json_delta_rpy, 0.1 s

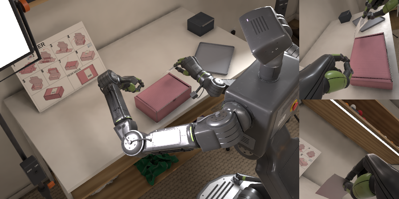R 479 -77 993, 88 -9 -47, 47 -6 88, 0, tips 15 40 123, 17 50 125, 6 45 63, -10 43 56, -22 42 51. L 540 140 940, -18 -12 -98, -42 91 -3, 0, tips 33 -78 95, 29 -110 121, 6 -40 64, -10 -37 59, -22 -38 54. Base. Camera -294 837 2017, 51 -48 -72, -74 -67 -9

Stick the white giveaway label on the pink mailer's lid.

{"right": {"position": {"x": 0.2, "y": 10.3, "z": -7.6}}, "left": {"position": {"x": -0.1, "y": 0.4, "z": 0.0}}}
